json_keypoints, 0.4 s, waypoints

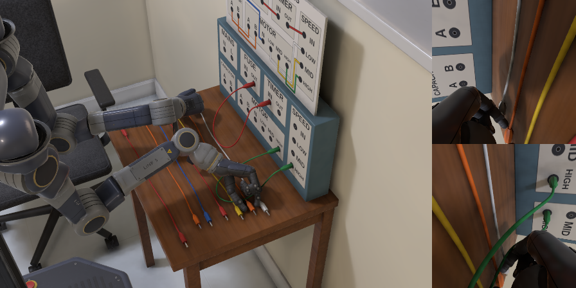R 567 -224 12, 0 -77 -64, 100 0 0, 11, tips 14 28 124, 15 65 125, 6 44 74, -10 40 66, -22 39 60. L 561 211 11, 2 77 -64, -100 2 0, 12, tips 14 -28 124, 15 -65 125, 7 -43 74, -10 -40 66, -21 -39 60. Base. Camera 137 -1064 1120, 27 67 -69, 91 -41 -3
{"right": {"points": [567.0, -132.2, 88.6, 551.6, -224.2, 11.6, 582.3, -224.3, 11.7], "thumb": [14.2, 28.5, 124.4], "index": [15.1, 64.9, 125.2], "middle": [6.2, 43.6, 74.4], "ring": [-10.0, 40.2, 65.9], "little": [-21.6, 38.7, 59.8]}, "left": {"points": [558.3, 118.7, 88.3, 544.9, 211.1, 11.4, 576.4, 210.4, 11.5], "thumb": [14.3, -27.9, 124.0], "index": [14.9, -65.3, 125.3], "middle": [6.6, -43.4, 73.7], "ring": [-10.1, -40.1, 66.0], "little": [-21.1, -38.9, 59.6]}, "base": [0.0, 0.0, 0.000]}

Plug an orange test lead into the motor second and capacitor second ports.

{"right": {"points": [567.3, -132.3, 87.2, 555.1, -224.1, 9.9, 578.6, -224.2, 9.9], "thumb": [15.1, 34.4, 124.6], "index": [15.1, 60.8, 125.2], "middle": [6.1, 43.6, 74.4], "ring": [-10.1, 40.4, 65.2], "little": [-21.4, 38.7, 59.8]}, "left": {"points": [558.6, 118.9, 87.9, 548.0, 211.1, 10.8, 572.9, 210.5, 10.7], "thumb": [15.2, -33.0, 124.2], "index": [15.9, -60.3, 125.3], "middle": [6.6, -43.5, 73.9], "ring": [-10.1, -39.9, 65.7], "little": [-21.5, -39.6, 59.1]}, "base": [0.1, 0.0, 0.000]}
